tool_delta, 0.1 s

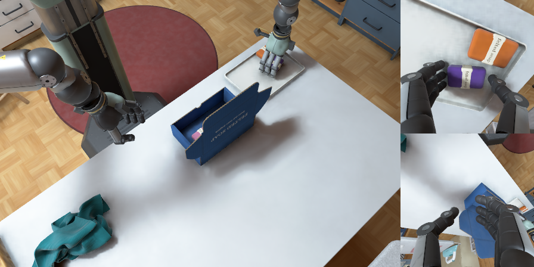R -218 791 450, 33 94 9, 12 -13 98, 32, tips 0 -25 145, 23 24 146, 0 24 146, -23 24 147. L 237 999 835, 0 100 0, 57 0 82, 82, tips 0 51 145, 23 -49 147, 0 -49 147, -23 -49 147. Base. Camera 1841, -4 88 48, 100 4 0

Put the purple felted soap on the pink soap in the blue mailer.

R500500500500500500501t500500500i500499500m500501501r500500500 L500500500500500500490t500494500i500505500m500505500r500505500 B500500500
